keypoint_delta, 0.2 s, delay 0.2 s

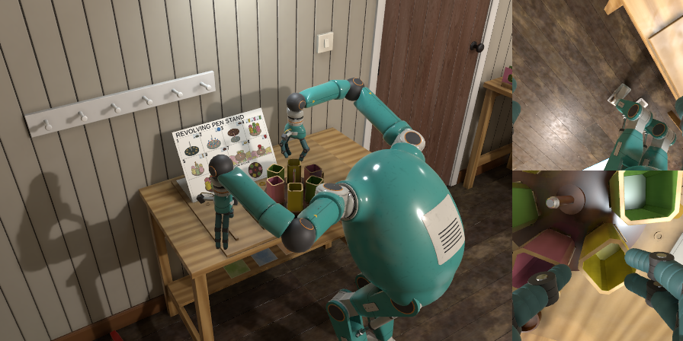R 120 1022 1662, -1 100 0, -82 -1 58, 44, tips 0 -31 146, 12 31 147, -12 30 147. L -127 989 1177, 0 100 0, 15 0 99, 126, tips 0 75 145, 12 -74 147, -12 -74 147. Base. Camera 1998, -2 55 84, 100 3 0

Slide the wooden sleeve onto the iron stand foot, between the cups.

R596512521492499505515500497t500507498i500493498m500494498 L500500500 B500500500
